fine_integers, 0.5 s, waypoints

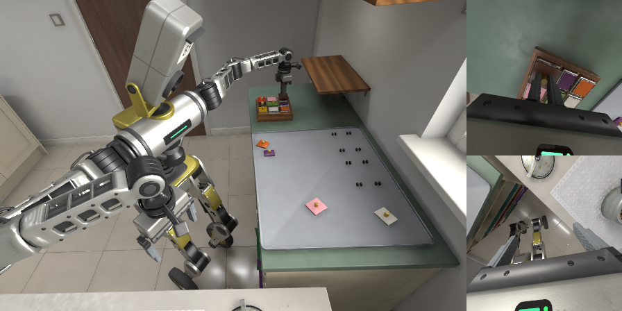R 319 -244 243, 0 0 -100, 0 -100 0, 110. L 119 750 92, 1 0 -100, 69 -72 1, 13. Base. Camera 634 -375 753, -47 57 -67, 82 57 -8
31947,-24392,24265,-31412,4,-3,11000,11918,74964,9214,29119,11649,67,1274,0,0,0

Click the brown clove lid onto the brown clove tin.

31956,-24403,24254,-31413,-4,-7,11000,11983,74784,7939,29139,11645,51,0,-3,-13,-1
